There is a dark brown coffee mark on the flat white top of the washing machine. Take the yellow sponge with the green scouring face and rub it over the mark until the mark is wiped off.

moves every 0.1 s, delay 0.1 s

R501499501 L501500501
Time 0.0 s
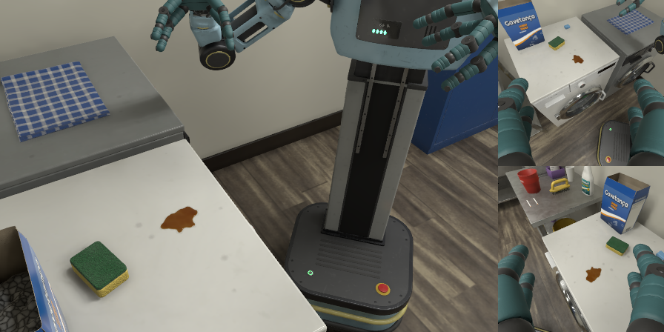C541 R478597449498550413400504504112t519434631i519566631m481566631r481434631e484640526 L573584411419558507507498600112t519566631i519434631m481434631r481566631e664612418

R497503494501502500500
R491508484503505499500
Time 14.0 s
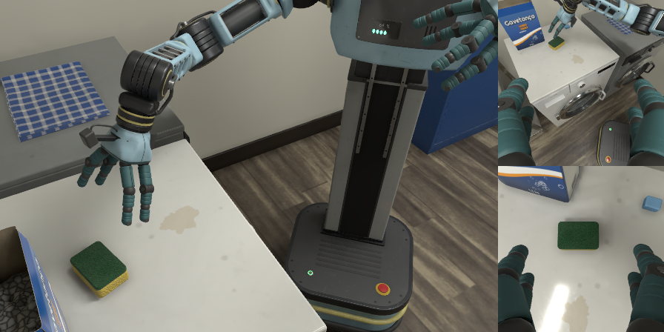C541 R444644395466587464428500569112t519434631i519566631m481566631r481434631e476619487 L573584411419558507507498600112t519566631i519434631m481434631r481566631e664612418

hold
hold
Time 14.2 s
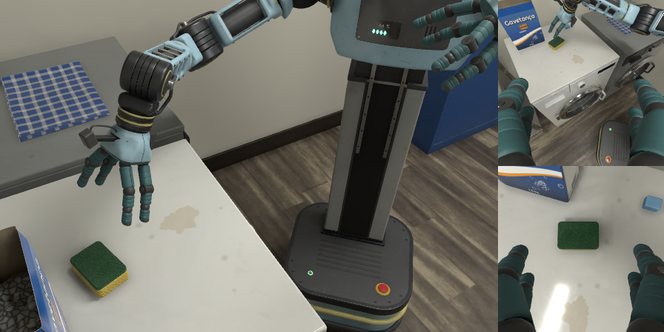C541 R444644395466587464428500569112t519434631i519566631m481566631r481434631e476619487 L573584411419558507507498600112t519566631i519434631m481434631r481566631e664612418

hold
hold
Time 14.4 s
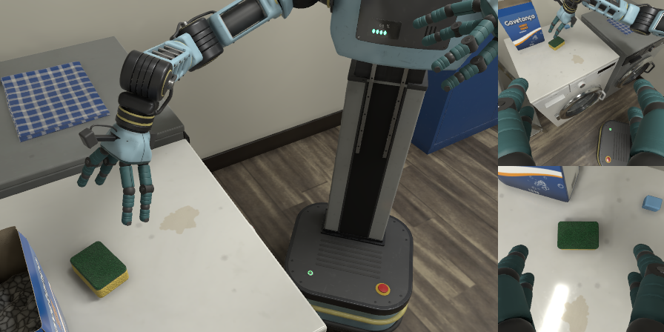C541 R444644395466587464428500569112t519434631i519566631m481566631r481434631e476619487 L573584412419558507507498600112t519566631i519434631m481434631r481566631e664612418

hold
hold
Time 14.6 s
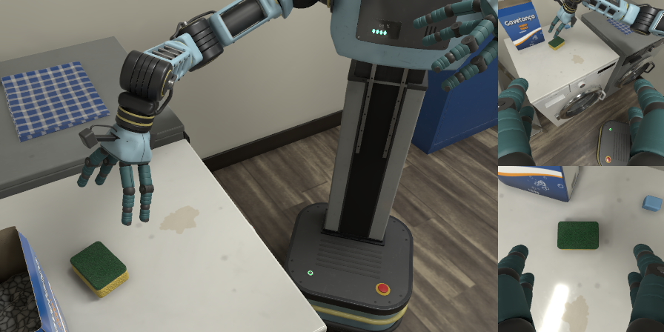C541 R444644395466587465428500569112t519434631i519566631m481566631r481434631e476619487 L573584411419558507507498600112t519566631i519434631m481434631r481566631e664612418

hold
hold
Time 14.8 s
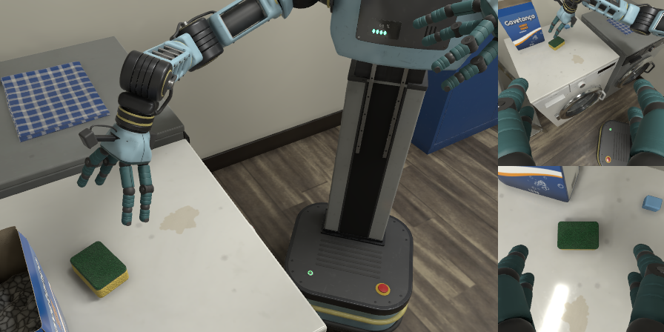C541 R444644395467587465428500569112t519434631i519566631m481566631r481434631e476619487 L573584411419558507507498600112t519566631i519434631m481434631r481566631e664612418

hold
hold
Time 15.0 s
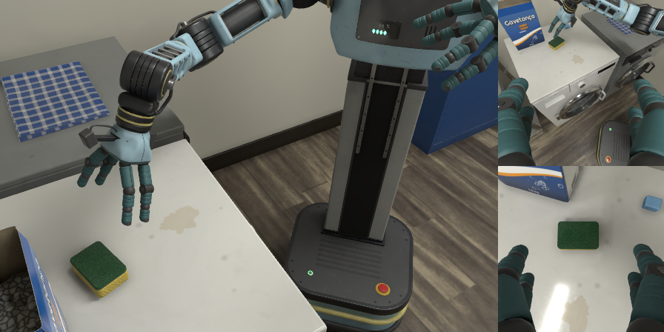C541 R444644395466587464428500569112t519434631i519566631m481566631r481434631e476619487 L573584411419558507507498600112t519566631i519434631m481434631r481566631e664612418

hold
hold
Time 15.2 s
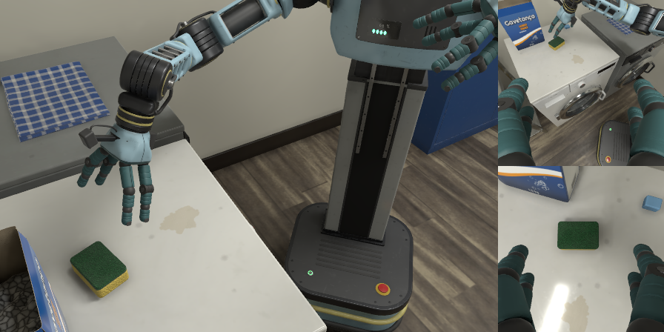C541 R444644395466587465428500569112t519434631i519566631m481566631r481434631e476619487 L573584411419558507507498600112t519566631i519434631m481434631r481566631e664612418

hold
hold
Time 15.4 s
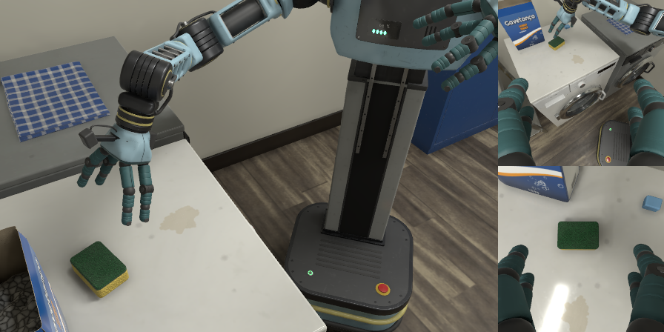C541 R444644395466587465428500569112t519434631i519566631m481566631r481434631e476619487 L573584411419558507507498600112t519566631i519434631m481434631r481566631e664612418

done
